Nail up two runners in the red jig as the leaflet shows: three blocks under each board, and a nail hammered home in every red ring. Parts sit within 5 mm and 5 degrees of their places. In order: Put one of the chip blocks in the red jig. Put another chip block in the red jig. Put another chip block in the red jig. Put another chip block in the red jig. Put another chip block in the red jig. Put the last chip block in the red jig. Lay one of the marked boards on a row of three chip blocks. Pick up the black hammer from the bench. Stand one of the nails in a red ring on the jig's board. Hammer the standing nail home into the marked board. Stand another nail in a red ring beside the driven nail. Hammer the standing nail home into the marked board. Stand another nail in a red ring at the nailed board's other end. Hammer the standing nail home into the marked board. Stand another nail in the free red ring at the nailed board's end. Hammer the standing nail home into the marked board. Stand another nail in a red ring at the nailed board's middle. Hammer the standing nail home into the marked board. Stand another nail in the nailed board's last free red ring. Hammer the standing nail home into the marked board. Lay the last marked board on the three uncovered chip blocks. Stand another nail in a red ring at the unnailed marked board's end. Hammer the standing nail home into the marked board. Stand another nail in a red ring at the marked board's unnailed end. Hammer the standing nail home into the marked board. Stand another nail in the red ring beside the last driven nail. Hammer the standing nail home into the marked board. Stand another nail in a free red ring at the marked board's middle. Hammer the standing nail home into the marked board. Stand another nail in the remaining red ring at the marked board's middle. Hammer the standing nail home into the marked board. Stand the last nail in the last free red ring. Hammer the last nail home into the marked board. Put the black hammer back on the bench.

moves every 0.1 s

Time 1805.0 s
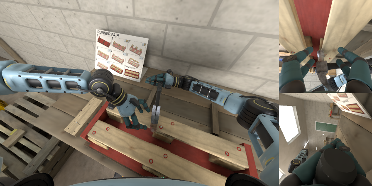C551 R514600362401496514498599513000t518523627i519532641m481512640r481487640e598573288 L503597297556582488521500598060t519538631i519462631m481462631r481538631e399537285 E500550

R520321513442496508500m500498500e523408501 Le499502500
R519335511445495508500e510418501
R504455500481498502500i500466495m500492499e501477501 Le501501501
R488589489527502495500i500464494m500489498e493544501
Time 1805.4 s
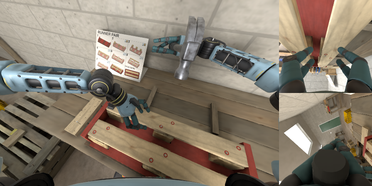C551 R520552367401496512492592462000t518523627i519533641m481515641r481490640e604549290 L503597297556582488521500598060t519538631i519462631m481462631r481538631e399538287 E500550

R479679483557505490500i500460493m500492498e479592501
R482663482555505491500i500455492m500497499e472587499
R495541492514503497500i500452491e495522499
R507434503477500502500i500449490e516463499
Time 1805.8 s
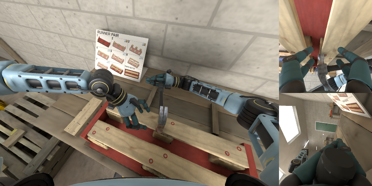C551 R514600361401496514498599513000t518525626i519536641m481509639r481487640e598573288 L503597297556582488521500598060t519538631i519462631m481462631r481538631e398537286 E500550

R512424507471499501500i500447488m500501500e516454503
R509474505482499498500i500444486m500498500e501481506
R504508504i500443485m500491499e494497506
Ri500442484e495501504
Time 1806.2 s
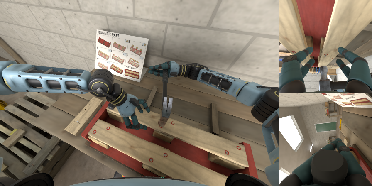C551 R517584365401500514498599490000t518524626i519534641m481517641r481490640e602563290 L503597297556582488521500598060t519538631i519462631m481462631r481538631e399538287 E500550

R500501500497500499500i500442483
Ri500441483m500492499
Ri500441482m500491499
Rt501532463i500441482m500490498
